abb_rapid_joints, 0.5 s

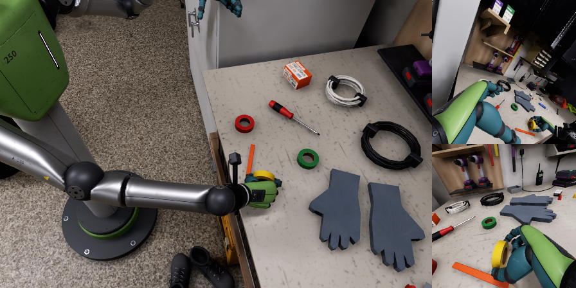R joints 62 4 -26 32 66 -51 5, 786 -38 40, -6 70 -71, 100 9 1, 38, tips 16 10 125, 15 81 125, 6 45 63, -10 43 56, -22 42 51. L joints 15 53 16 118 73 -58 67, 541 330 300, 43 -82 -38, -90 -44 -8, 96, tips 15 12 123, 21 -106 124, 4 -106 125, -13 -107 122, -28 -104 102. Camera 763 -487 864, -15 53 -83, 96 28 1
T_ROB_R: MoveAbsJ [62.1,4.2,-25.8,32.4,65.7,-50.6,5.4], vmax, fine, tool0;
T_ROB_R: g_MoveTo 38.2;
T_ROB_R: Set_thumb [16.2,9.7,124.5];
T_ROB_R: Set_index [15.5,80.8,125.2];
T_ROB_R: Set_middle [6.1,45.0,63.0];
T_ROB_R: Set_ring [-10.1,42.6,56.1];
T_ROB_R: Set_little [-21.9,41.6,51.1];
T_ROB_L: MoveAbsJ [15.3,52.7,16.5,117.8,72.9,-58.5,67.1], vmax, fine, tool0;
T_ROB_L: g_MoveTo 96.0;
T_ROB_L: Set_thumb [15.0,11.9,123.1];
T_ROB_L: Set_index [21.1,-105.6,124.2];
T_ROB_L: Set_middle [4.0,-106.2,125.3];
T_ROB_L: Set_ring [-12.6,-106.9,121.5];
T_ROB_L: Set_little [-28.2,-104.4,102.2];

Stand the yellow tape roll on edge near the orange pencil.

T_ROB_R: MoveAbsJ [61.8,4.4,-25.9,33.1,65.5,-50.8,5.9], vmax, fine, tool0;
T_ROB_R: g_MoveTo 42.2;
T_ROB_R: Set_thumb [16.0,6.6,124.6];
T_ROB_R: Set_index [15.4,83.5,125.4];
T_ROB_R: Set_middle [6.1,44.3,62.6];
T_ROB_R: Set_ring [-10.6,42.1,56.6];
T_ROB_R: Set_little [-21.2,40.7,51.8];
